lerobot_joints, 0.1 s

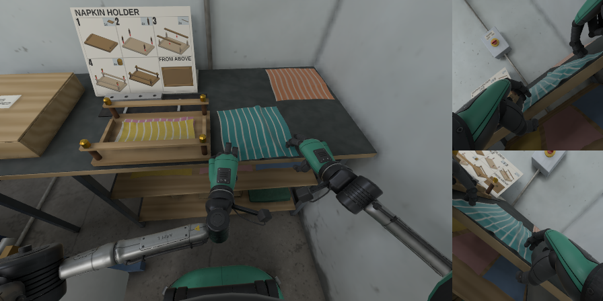R joints -20 47 -3 129 -4 -28 46, 464 -246 8, 51 8 -86, 84 14 52, 56, tips 15 10 125, 24 81 125, 6 82 125, -10 40 66, -22 39 60. L joints 34 25 -80 109 -53 -71 89, 459 -47 -1, 70 -11 -71, -70 10 -71, 51, tips 15 -14 124, 24 -79 125, 7 -80 125, -10 -40 66, -21 -39 60. Torso joints 225. Base. Head -4 44. Camera 144 -6 468, 61 -5 -79, -7 -100 1
{"right_j1.pos": -19.7, "right_j2.pos": 47.3, "right_j3.pos": -3.3, "right_j4.pos": 128.6, "right_j5.pos": -3.9, "right_j6.pos": -28.4, "right_j7.pos": 45.8, "right_grip.pos": 58, "right_thumb_x.pos": 15.0, "right_thumb_y.pos": 10.3, "right_thumb_z.pos": 124.6, "right_index_x.pos": 23.5, "right_index_y.pos": 80.8, "right_index_z.pos": 125.5, "right_middle_x.pos": 5.9, "right_middle_y.pos": 82.0, "right_middle_z.pos": 125.4, "right_ring_x.pos": -9.9, "right_ring_y.pos": 40.0, "right_ring_z.pos": 65.9, "right_little_x.pos": -21.5, "right_little_y.pos": 39.4, "right_little_z.pos": 59.6, "left_j1.pos": 34.2, "left_j2.pos": 25.1, "left_j3.pos": -80.4, "left_j4.pos": 109.2, "left_j5.pos": -52.5, "left_j6.pos": -71.0, "left_j7.pos": 89.0, "left_grip.pos": 53, "left_thumb_x.pos": 14.9, "left_thumb_y.pos": -13.9, "left_thumb_z.pos": 123.9, "left_index_x.pos": 24.0, "left_index_y.pos": -79.5, "left_index_z.pos": 125.4, "left_middle_x.pos": 6.6, "left_middle_y.pos": -79.7, "left_middle_z.pos": 124.9, "left_ring_x.pos": -9.8, "left_ring_y.pos": -40.4, "left_ring_z.pos": 66.2, "left_little_x.pos": -21.4, "left_little_y.pos": -38.9, "left_little_z.pos": 59.6, "t1.pos": 225.4, "forward.pos": 0.0, "left.pos": 0.0, "turn_left.pos": 0.0, "pan.pos": -4.0, "tilt.pos": 44.0}

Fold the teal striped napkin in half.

{"right_j1.pos": -19.5, "right_j2.pos": 46.2, "right_j3.pos": -3.6, "right_j4.pos": 127.2, "right_j5.pos": -4.7, "right_j6.pos": -26.7, "right_j7.pos": 45.8, "right_grip.pos": 49, "right_thumb_x.pos": 15.0, "right_thumb_y.pos": 19.3, "right_thumb_z.pos": 123.6, "right_index_x.pos": 23.5, "right_index_y.pos": 75.8, "right_index_z.pos": 124.5, "right_middle_x.pos": 5.9, "right_middle_y.pos": 77.0, "right_middle_z.pos": 124.3, "right_ring_x.pos": -9.9, "right_ring_y.pos": 40.0, "right_ring_z.pos": 63.9, "right_little_x.pos": -21.5, "right_little_y.pos": 39.3, "right_little_z.pos": 57.6, "left_j1.pos": 33.9, "left_j2.pos": 25.2, "left_j3.pos": -80.7, "left_j4.pos": 108.6, "left_j5.pos": -53.4, "left_j6.pos": -70.8, "left_j7.pos": 89.8, "left_grip.pos": 53, "left_thumb_x.pos": 15.2, "left_thumb_y.pos": -13.4, "left_thumb_z.pos": 123.9, "left_index_x.pos": 24.0, "left_index_y.pos": -79.6, "left_index_z.pos": 125.4, "left_middle_x.pos": 6.5, "left_middle_y.pos": -79.7, "left_middle_z.pos": 124.8, "left_ring_x.pos": -9.9, "left_ring_y.pos": -39.8, "left_ring_z.pos": 65.6, "left_little_x.pos": -21.2, "left_little_y.pos": -38.9, "left_little_z.pos": 59.6, "t1.pos": 225.4, "forward.pos": 0.2, "left.pos": 0.2, "turn_left.pos": 0.0, "pan.pos": -3.9, "tilt.pos": 44.0}
